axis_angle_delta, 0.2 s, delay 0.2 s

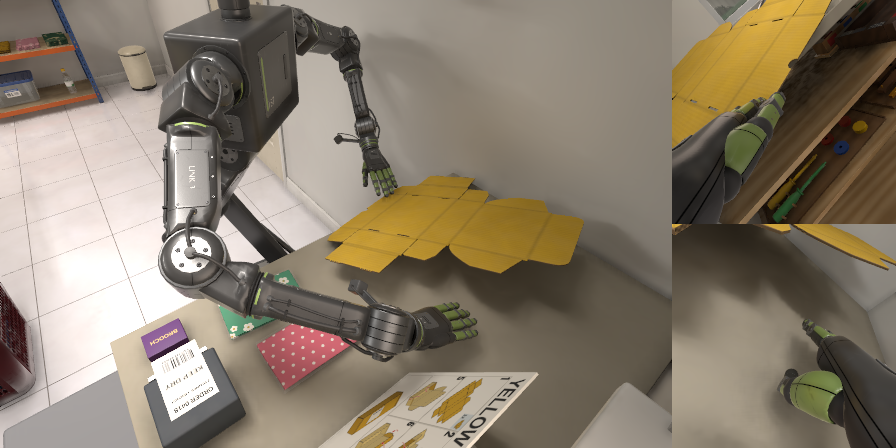R 517 -369 805, 9 8 -99, 68 72 12, 62, tips 19 73 107, 27 146 94, 5 153 102, -18 148 94, -39 125 83. L 317 192 736, 15 -30 -94, -45 83 -33, 29, tips 55 -104 74, 27 -144 97, 4 -153 102, -17 -144 99, -40 -121 88. Base. Camera 441 -768 1460, -19 71 -67, 97 26 0

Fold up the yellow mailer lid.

right position: 2.2 4.1 -0.1; rotation: 0.24 -0.23 0.94 5.1; gripper: 6.2; index: 0.1 0.0 -0.1; ring: 0.0 0.0 0.0; little: 0.0 0.0 0.0
left position: -0.1 0.0 -0.2; rotation: 0.78 0.61 0.13 0.8; gripper: 2.8; index: 0.0 0.1 0.0; middle: 0.0 0.3 0.4; ring: 0.0 0.0 0.1; little: -0.1 -0.2 -0.3
base: 0.0 0.0 0.0
